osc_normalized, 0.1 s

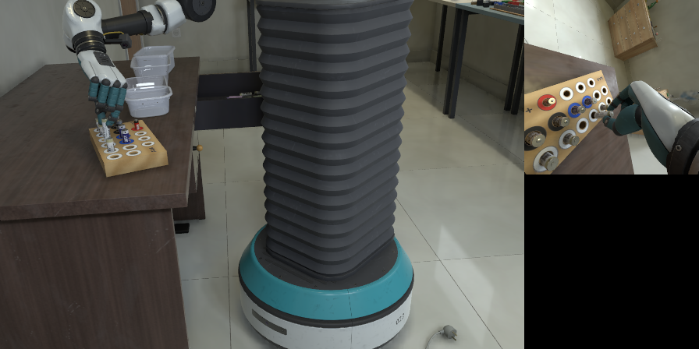R 620 -114 819, 33 2 -94, -6 100 0, 3, tips 17 34 124, 16 58 125, 7 45 63, -10 43 56, -22 42 51. Base. Camera 1106 797 1141, -65 -63 -42, -68 73 -3

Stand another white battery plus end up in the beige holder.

[0.000, 0.000, 0.000, 0.000, 0.000, 0.000, 1.00, 0.000, -0.025, 0.006, -0.010, 0.030, 0.012, 0.000, 0.000, 0.000, 0.000, 0.000, 0.000, 0.000, 0.000, 0.000, 0.000, 0.000, 0.000]
